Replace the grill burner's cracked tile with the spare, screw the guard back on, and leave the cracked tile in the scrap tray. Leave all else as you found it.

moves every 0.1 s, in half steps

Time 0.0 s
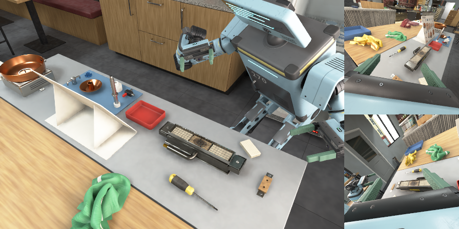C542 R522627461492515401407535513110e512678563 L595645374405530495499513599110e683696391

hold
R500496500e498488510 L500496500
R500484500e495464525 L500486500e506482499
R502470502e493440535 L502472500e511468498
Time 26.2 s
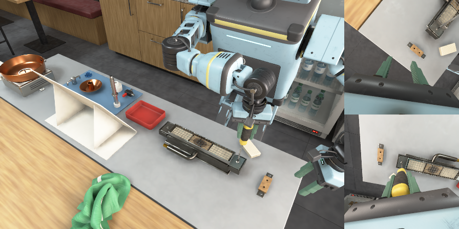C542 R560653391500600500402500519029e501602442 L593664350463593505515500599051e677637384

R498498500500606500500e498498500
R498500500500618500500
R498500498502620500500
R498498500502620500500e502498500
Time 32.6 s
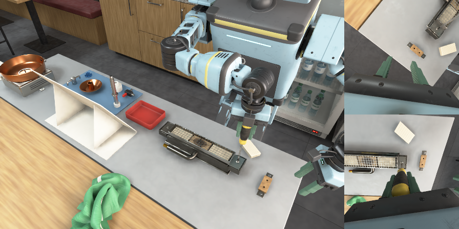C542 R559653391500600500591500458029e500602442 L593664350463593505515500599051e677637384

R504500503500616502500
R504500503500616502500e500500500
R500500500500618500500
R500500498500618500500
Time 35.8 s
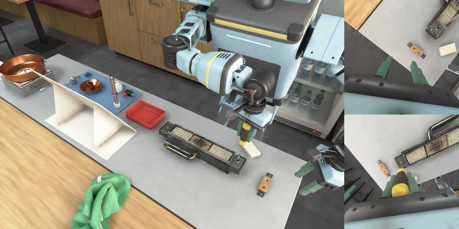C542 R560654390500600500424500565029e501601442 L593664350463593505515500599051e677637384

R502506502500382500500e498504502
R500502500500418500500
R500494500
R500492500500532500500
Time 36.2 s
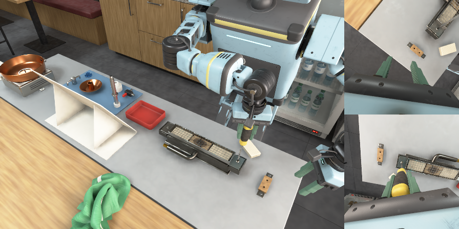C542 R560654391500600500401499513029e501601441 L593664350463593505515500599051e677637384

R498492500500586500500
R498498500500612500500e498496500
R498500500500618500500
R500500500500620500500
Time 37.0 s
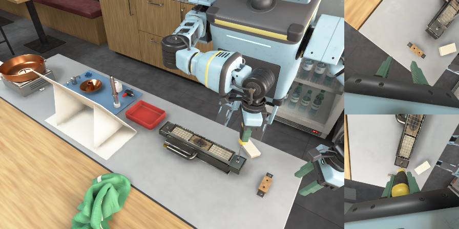C542 R559653390500600500518500598029e501601442 L593664350463593505515500599051e677637384

R502500502500620502500
R500498502500620502500
R500500502500620500500e498498502
R500500502500618500500
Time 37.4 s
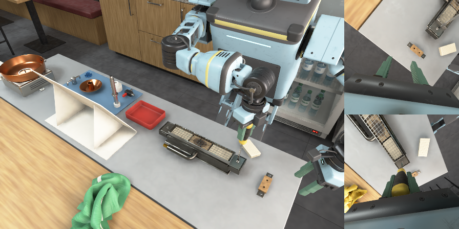C542 R559653391500600500588500548029e500601442 L593664350463593505515500599051e677637384

R500500502500618500500
R500500502500616500500
R500500500500618500500e500496500
R500500498502618500500
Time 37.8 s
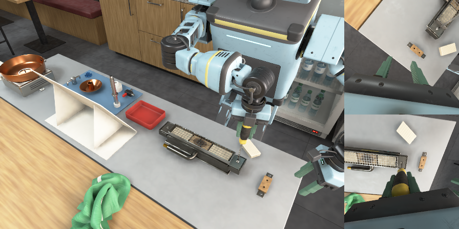C542 R559653391500600500593500464029e500601442 L593664350463593505515500599051e677637384

R502498500500616500500
R502500500500616500500e498498502
R500500500500618500500
R500500500500620500500
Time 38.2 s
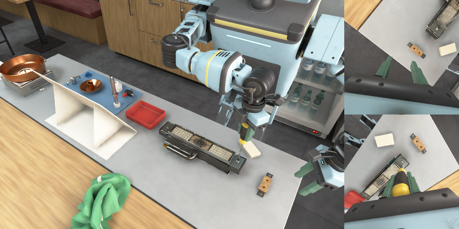C542 R559653391500600500532500405029e500600442 L593664350463593505515500599051e677637384

R500500502500618500500e500498498
R500504500500590500500
R500512500500542500500
R500512500500480500500
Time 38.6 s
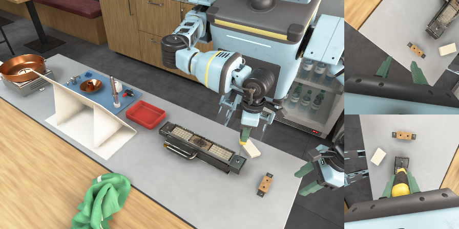C542 R559654391500600500471500404029e500601442 L593664350463593505515500599051e677637384

R498508500500422500500
R498508500500388500500e502502498
R498508500500380500500e500498500
R498508500500378500500
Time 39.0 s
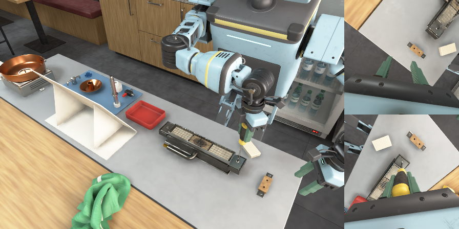C542 R559654391500600500540500408029e500601442 L593664350463593505515500599051e677637384

R498508500500382500500
R498508500500382500500e500502500
R500508498500382500500
R500508498500380500500
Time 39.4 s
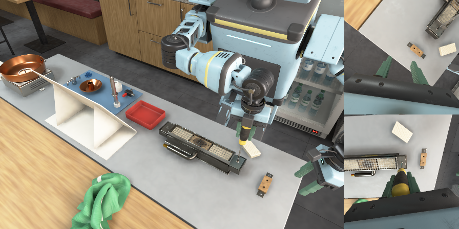C542 R559654391500600500595500470029e500601442 L593664350463593505515500599051e677637384

R500508498500380500500e500502500
R500508498500382500500e500500500
R500508498500380500500e500502500
R502508498500378500500e500504502
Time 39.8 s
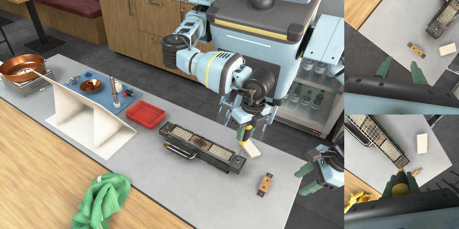C542 R559654391499600500584500554029e501601442 L593664350463593505515500599051e677637384

R498508498500378498500e498504502
R500508498500378498500e498504502
R502508502498378500500e498504500
R502508502498376500500e500504500
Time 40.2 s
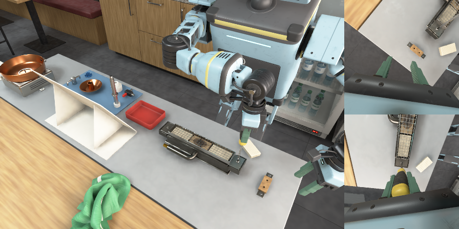C542 R559654391499600500512500599029e501600442 L593664350463593505515500599051e677637384

R500508500500376498500e500504500
R498508500500376498500e500504498
R502508500500378500500e500504500
R502508500500378500500e502504498
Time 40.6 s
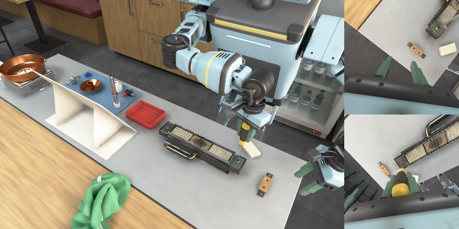C542 R559654390500600500431500572029e501601442 L593664350463593505515500599051e677637384

R502508500500378500500e502504500
R502508500500400500500e497504504
R502508500500444500500
R500508500
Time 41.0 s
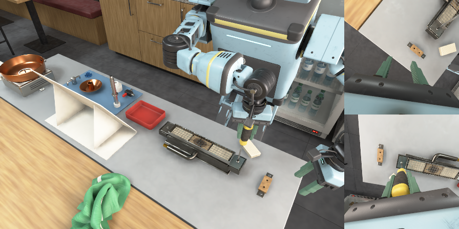C542 R560654391499600500401499513029e501600441 L593664350463593505515500599051e677637384

hold
hold
R500500500
R500492500500506500500
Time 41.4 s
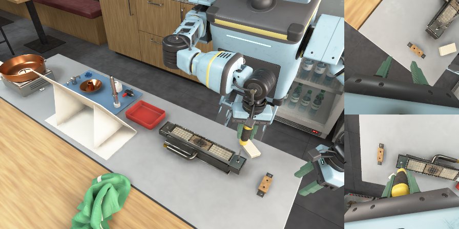C542 R560654391499600500401499513029e501600442 L593664350463593505515500599051e677637384

R500492500500548500500
R500496500500594500500
R500500500500614500500e498498502
R498498500500618500500
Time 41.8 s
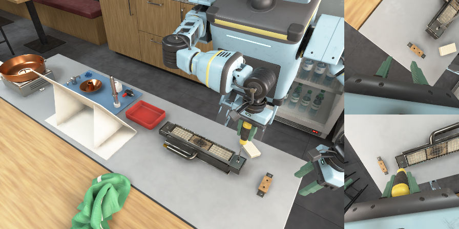C542 R560653390500600500431500572029e501600442 L593664350463593505515500599051e677637384

R498498502500620500500
R498500500502620500500e500498500
R498500498502620500500
R498500500500618500500
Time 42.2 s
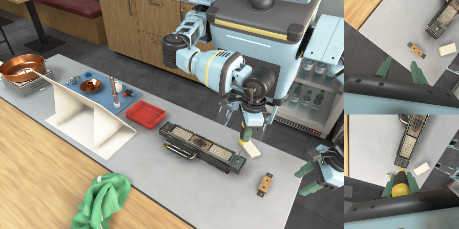C542 R559653390500600500512500599029e501600442 L593664350463593505515500599051e677637384

R502500502500620502500e500496500
R498500500502620500500
R500500502500620500500
R500500502500620500500e498496502
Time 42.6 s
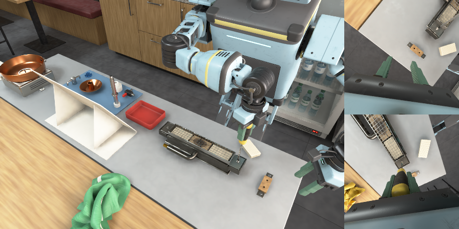C542 R559653391500600500585500553029e500600442 L593664350463593505515500599051e677637384

R500500502500616500500
R500500500502614500500
R500500500502616500500e500498500
R500498502500618500500
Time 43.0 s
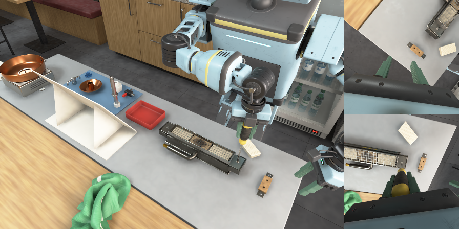C542 R559653391500600500595500470029e500599442 L593664350463593505515500599051e677637384

R500500502500616500500
R502500502500616500500e502496498
R500500498502616500500
R502498500500618500500
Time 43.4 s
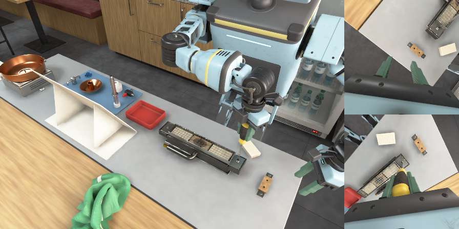C542 R559653391500600501539500408029e500599442 L593664350463593505515500599051e677637384

R502500500500620500500e503496496
R504500501500616502500
R500506500500580500500
R500512500500530500500
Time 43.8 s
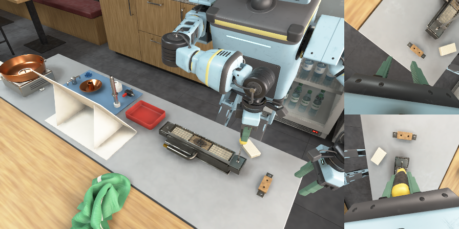C542 R559654391500600500472500404029e500599442 L593664350463593505515500599051e677637384

R498512500500468500500
R500508500500414500500e502502498
R500506500500384500500e500502500
R498506500500378500500
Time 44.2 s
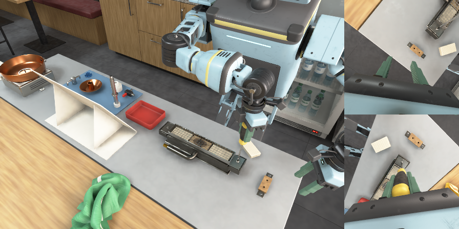C542 R559654391500600500533500406029e500599442 L593664350463593505515500599051e677637384

R500506500500380500500
R500506500500382500500e500502500
R500506500500382500500
R496506497500378498500
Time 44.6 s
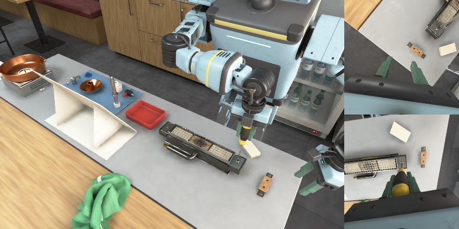C542 R559654391499600500593500464029e500600442 L593664350463593505515500599051e677637384

R496506497500380498500e500502500
R500506498500382500500
R500506498500382500500
R500506498500380500500e500502500
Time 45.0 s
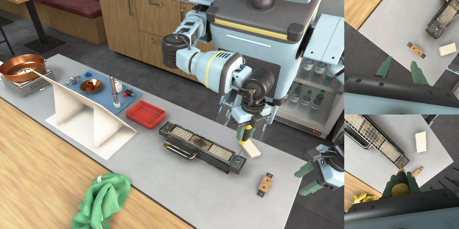C542 R559654391500600501588500548029e501600442 L593664350463593505515500599051e677637384

R500506500498378500500
R502506500498378500500
R502506498500378500500e502502500
R502506498500376500500
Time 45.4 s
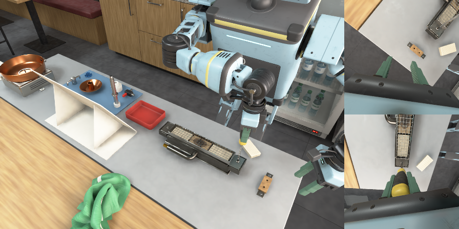C542 R559654390499600500518500598029e501600442 L593664350463593505515500599051e677637384

R502506500500378500500
R500506498500378498500e500502500
R500506500500376498500
R502506502498378500500
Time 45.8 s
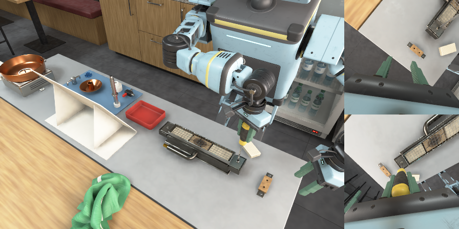C542 R559654390500600500435500576029e501600442 L593664350463593505515500599051e677637384

R502506502498380500500e498502502
R498506500500378498500
R498500500500408498500
R500494500500458500500
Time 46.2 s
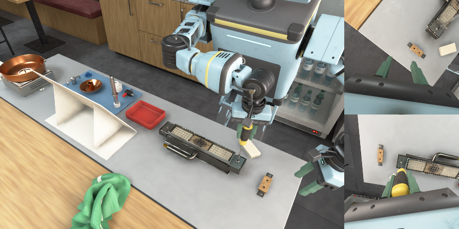C542 R559654391500600500401500514029e501601442 L593664350463593505515500599051e677637384

R504490501500518502500
R502492500500576502500e502490498
R500498500500610500500e498492500
R498500500500618500500
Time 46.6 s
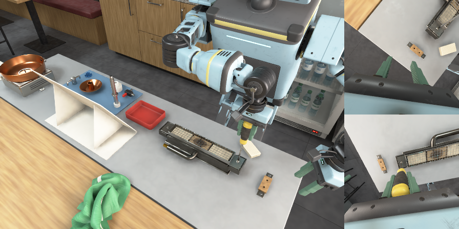C542 R560653391500600500425500566029e501599442 L593664350463593505515500599051e677637384

R498498498502618500500
R498500498502618500500e502496500
R498500502500622500500
R498500502500620500500
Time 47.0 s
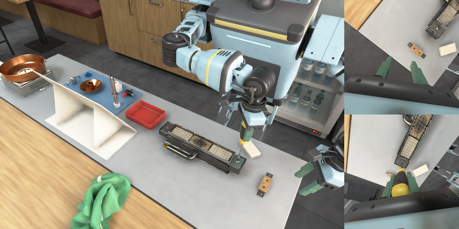C542 R559652390500600500503500600029e501599442 L593664350463593505515500599051e677637384

R500500502500618500500
R498500500502620500500e500494500
R500500500502622500500
R500500502500620500500
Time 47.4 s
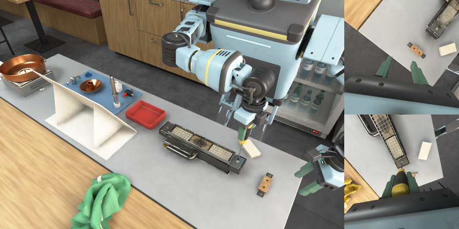C542 R559653391500600500580500560029e500599442 L593664350463593505515500599051e677637384

R502500502500618502500
R500498502500616500500e500494500
R502498502500616500500
R500500502500618500500
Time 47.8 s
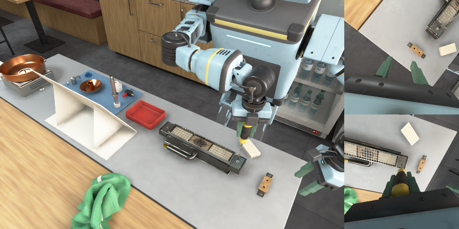C542 R559652391500600500598500478029e500598442 L593664350463593505515500599051e677637384

R500502498502616500500e500496502
R500500500500616500500
R500498500500618500500
R502500502500618500500e500496500
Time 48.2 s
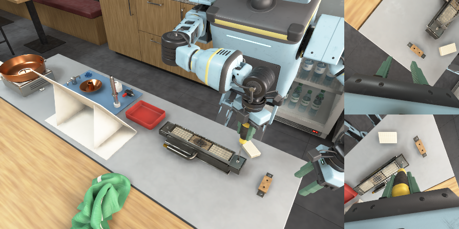C542 R559652391500600500547500412029e500598442 L593664350463593505515500599051e677637384

R500500500500620500500
R502500500500620500500
R502500500500598500500e502494498
R500498500500552500500
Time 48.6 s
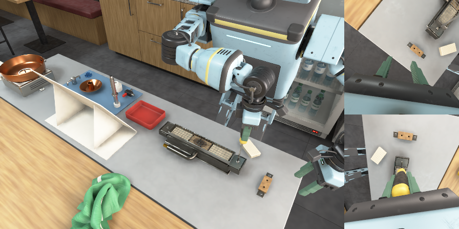C542 R559653391500600500473500404029e500597442 L593664350463593505515500599051e677637384

hold
hold
hold
R500508500
R500514500500492500500
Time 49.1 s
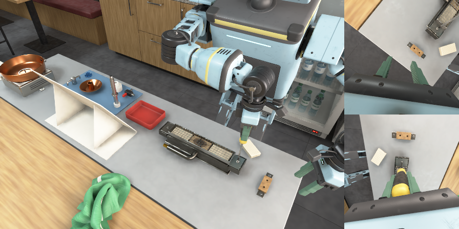C542 R559653391500600500471500404029e500597442 L593664350463593505515500599051e677637384

R500512500500452500500
R500504500500408500500
R500506500500386500500e502504498
R500506500500382500500
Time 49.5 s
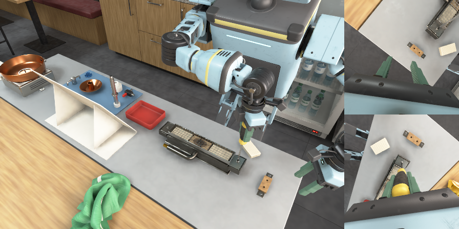C542 R559654391500600500526500403029e500598442 L593664350463593505515500599051e677637384

R500506500500382500500
R500506500500380500500e500504500
R496506497500380498500
R496506497500382498500
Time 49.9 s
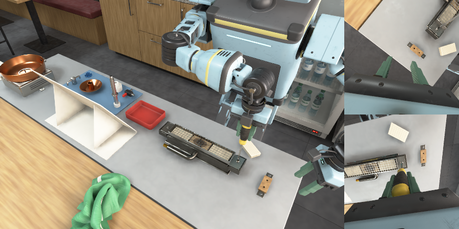C542 R559654391500600500591500458029e500598442 L593664350463593505515500599051e677637384

R500506498500380500500e500504500
R500506498500380500500
R500506498500382500500
R500506500498382500500e500502498
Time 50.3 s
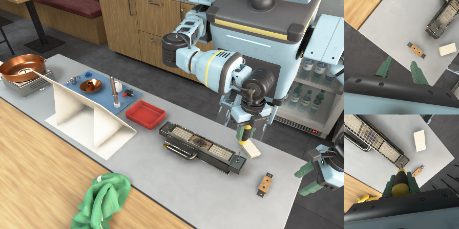C542 R559654391500600501591500542029e501599442 L593664350463593505515500599051e677637384

R500506500498380500500
R502506498500380500500
R502506498500380500500e502502500
R502506498500380500500
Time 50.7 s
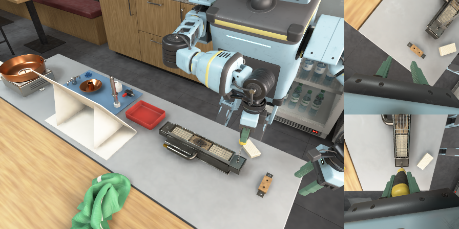C542 R559654390500600500526500597029e501599442 L593664350463593505515500599051e677637384

R502506502498380500500
R502506502498380500500e498502500
R500506500500380498500
R498506500500382498500
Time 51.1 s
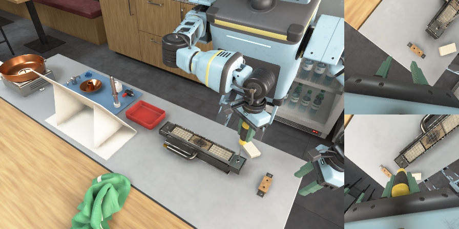C542 R559654391500600500442500582029e501600442 L593664350463593505515500599051e677637384

R502506500500382500500e500502502
R502506500500380500500
R502506500500380500500
R502506502500382500500e498502502
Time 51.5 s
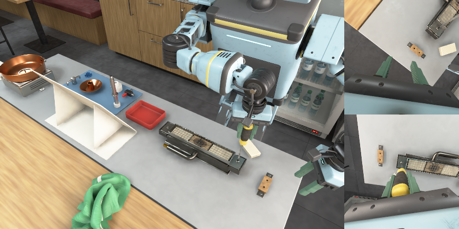C542 R560654390500600500400500509029e501600442 L593664350463593505515500599051e677637384

R502506502500380500500
R498504502500390498500
R498492502500428498500
R499478504500478500500
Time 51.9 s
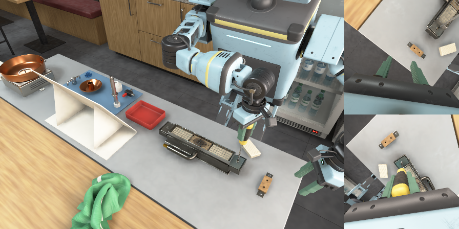C542 R559653391500600500420500440029e500600442 L593664350463593505515500599051e677637384

R500464512500530500500e496474501
R501460527500566500500e487472505
R498468549500582500500e473478513
R496478560502580500500e466484517
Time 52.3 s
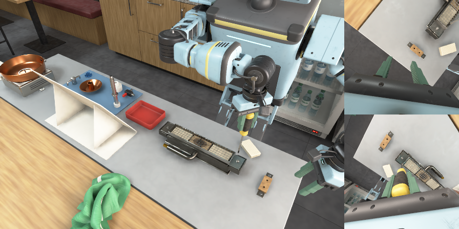C542 R559646397500600500403500475029e497596443 L593664350463593505515500599051e677637384

R496488558502566500500e468488516
R499496547502548500500
R501498527502528500500
R498498508
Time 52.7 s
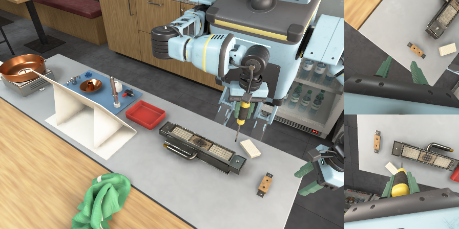C542 R559644406500600500401500512029e492594446 L593664350463593505515500599051e677637384

hold
hold
hold
B500496500
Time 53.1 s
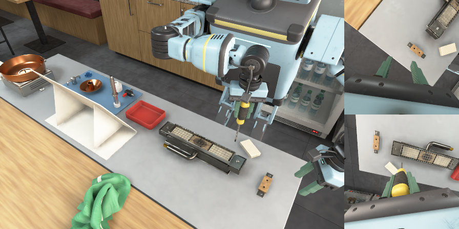C542 R558644406500600500401500512029e492594446 L593664350463593505515500599051e677637384

B500490500
B501482500
B502476500
B503471500
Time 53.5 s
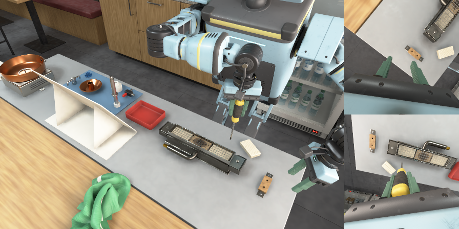C542 R553644410500600501401499512029e486594450 L588664354463593505515500599051e671637388

B503468501
B502466501
B502467501
B502470500
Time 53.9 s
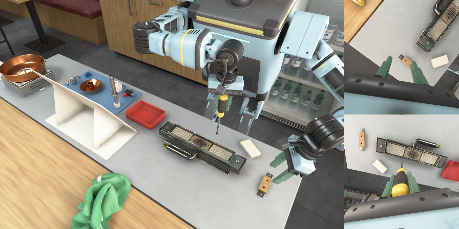C542 R541644417500600500401500512029e474594457 L576664361463593505515500599051e659637395

B502474500
B502480500
B501487500
B500494500
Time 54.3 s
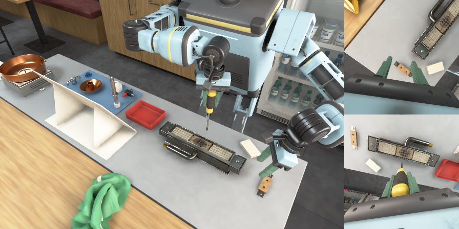C542 R532644422500600500401500512029e466594461 L567664366463593505515500599051e651637400

hold
hold
hold
hold
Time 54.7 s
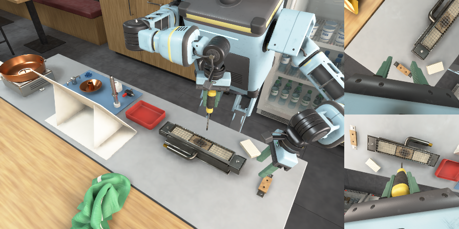C542 R533644422500600501401500512029e466594462 L568664366463593505515500599051e651637400

hold
hold
hold
R489500504500534500500
